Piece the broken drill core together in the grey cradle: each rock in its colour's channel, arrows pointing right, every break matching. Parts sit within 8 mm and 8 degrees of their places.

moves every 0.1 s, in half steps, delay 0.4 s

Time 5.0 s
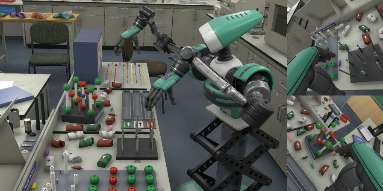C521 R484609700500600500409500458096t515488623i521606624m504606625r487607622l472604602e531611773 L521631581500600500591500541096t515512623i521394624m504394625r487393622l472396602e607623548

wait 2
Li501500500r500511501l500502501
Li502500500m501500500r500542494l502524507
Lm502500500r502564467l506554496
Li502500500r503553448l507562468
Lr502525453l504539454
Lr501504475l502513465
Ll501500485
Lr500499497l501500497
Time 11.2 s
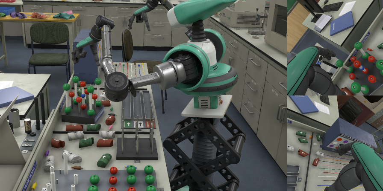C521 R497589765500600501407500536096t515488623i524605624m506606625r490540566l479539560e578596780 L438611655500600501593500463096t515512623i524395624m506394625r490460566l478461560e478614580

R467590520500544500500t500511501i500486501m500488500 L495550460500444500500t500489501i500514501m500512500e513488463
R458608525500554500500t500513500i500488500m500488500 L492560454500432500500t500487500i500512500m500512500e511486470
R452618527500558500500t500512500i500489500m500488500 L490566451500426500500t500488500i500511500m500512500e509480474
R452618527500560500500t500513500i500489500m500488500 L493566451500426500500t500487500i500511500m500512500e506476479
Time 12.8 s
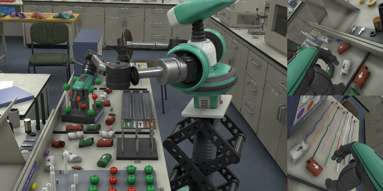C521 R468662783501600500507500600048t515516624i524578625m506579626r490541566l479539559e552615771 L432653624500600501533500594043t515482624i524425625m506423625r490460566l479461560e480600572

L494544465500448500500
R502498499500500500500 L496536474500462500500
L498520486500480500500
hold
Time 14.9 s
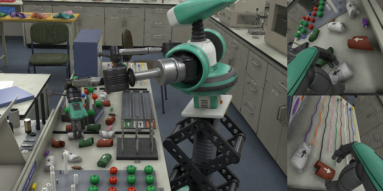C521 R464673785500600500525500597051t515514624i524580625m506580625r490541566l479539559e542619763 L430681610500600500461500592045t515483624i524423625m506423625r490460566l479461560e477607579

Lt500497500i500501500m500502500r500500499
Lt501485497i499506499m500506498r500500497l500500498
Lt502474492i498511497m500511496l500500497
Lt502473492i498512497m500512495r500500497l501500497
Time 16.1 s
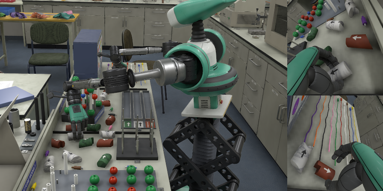C521 R464673785500600500525500597051t515514624i524580625m506580625r490541566l479539559e542619763 L429683610500600500461500592031t515476624i524430625m507430625r490460561l479461555e477607579

L502452499r499499499l500499499
L504452502500508500500m500505498e502474490
L509460508500524500500
L514468517500544500500r500499499l500499499
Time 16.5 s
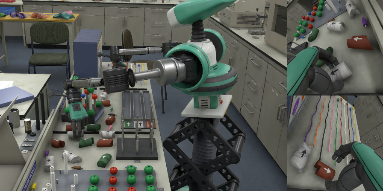C521 R464673785500600500525500597051t515514624i524580625m506580625r490541566l479539559e542619763 L430681610500600500461500592032t515477624i524430625m506430625r490459558l479460552e477607578

L521472522500560500500
L525472523500570500500t501488498m500506499r500498499
L528474524499572498500t501488497m500506498
L529478525500570500500e517480470
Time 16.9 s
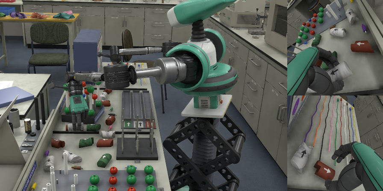C521 R464673785500600500525500597051t515514624i524580625m506580625r490541566l479539559e542618763 L431672611499600500471500596032t515477624i524430625m506430625r490458557l478459551e478602576

L529482525500570500500
L531486524500572500500
L531486524500572500500t501486497i499507499m499507498
L532490525502570499500t502485497m499508498
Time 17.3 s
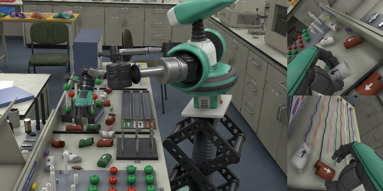C521 R464673785500600500525500597051t515514624i524580625m506580625r490541566l479539559e542618763 L436667616500600500519500598032t515477624i524430625m507430625r490457556l478458551e481599570

L533490527502570499500e530496464
L533492527500570500500i499507498e533498462
L533494527500572500500t501487497m500507498e537502458
L533496527500572500500t500488497i499506498m500506498e539504459
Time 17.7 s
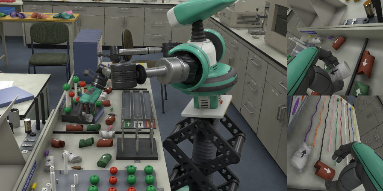C521 R464673785500600500525500597051t515514624i524580625m506580625r490541566l479539559e542619763 L441664620499600500560500580032t515477624i524430625m506430625r490457556l478458551e486597562

L535496526500572500500t500489498
L535496526500570500500
L535496526502570499500t501486497
L533496527503572500500t501485497
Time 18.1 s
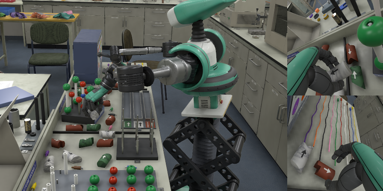C521 R464673785500600500525500597051t515514624i524580625m506580625r490541566l479539559e542618763 L449663626500600500594500535031t516477624i524430625m506431625r490457556l478458551e492597554

L535498528503572500500m500507498
L536500527500572500500i500507499
L536500527500570500500
L536500530502570499500
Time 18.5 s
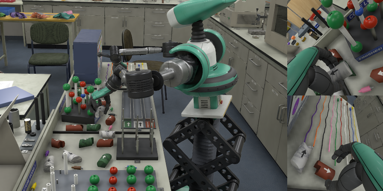C521 R464673785500600500525500597051t515514624i524580625m506580625r490541566l479539559e542619763 L456662631500600500599500485032t516477624i523430625m506431625r490457556l478458551e501599546

L536502530502572499500t500487497i499506499m500506498
L536502530500572500500t500489497i499505499
L536502530500572500500t500490498m500505498
L539502530502572499500e478488511
